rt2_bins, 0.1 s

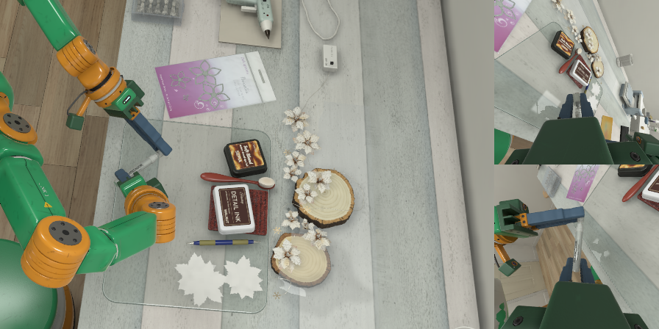R 242 -247 132, 26 68 -69, 1 -71 -70, 14. L 337 -235 131, 26 -68 -68, 0 -70 71, 13. Camera -180 -776 1358, 43 29 -86, 72 -68 13

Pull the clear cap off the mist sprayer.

0 128 128 128 128 128 128 255 132 128 127 128 128 127 255
